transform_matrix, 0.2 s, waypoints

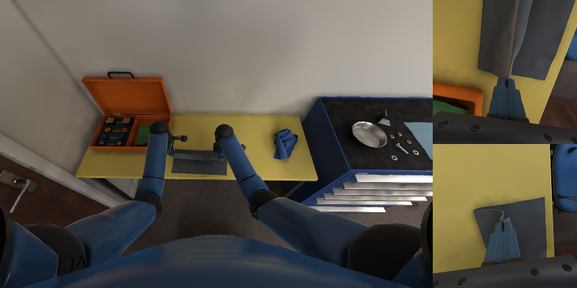R 549 -32 70, 7 0 -100, -100 5 -7, 2. L 566 234 71, 7 0 -100, -100 5 -7, 3. Base. Head 0 57. Camera 100 0 887, 54 0 -84, 0 -100 0
right matrix: -0.053 -0.996 0.073 0.549 -0.999 0.053 -0.002 -0.032 -0.002 -0.073 -0.997 0.070; gripper: 0.002
left matrix: -0.053 -0.996 0.073 0.566 -0.999 0.053 0.000 0.234 -0.003 -0.072 -0.997 0.071; gripper: 0.003
base: 0.000 0.000 0.000
head: 0.000 1.001

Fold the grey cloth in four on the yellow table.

right matrix: -0.054 -0.997 0.047 0.534 -0.999 0.054 -0.002 -0.032 -0.001 -0.047 -0.999 0.061; gripper: 0.000
left matrix: -0.053 -0.998 0.047 0.552 -0.999 0.053 -0.001 0.235 -0.002 -0.047 -0.999 0.062; gripper: 0.006
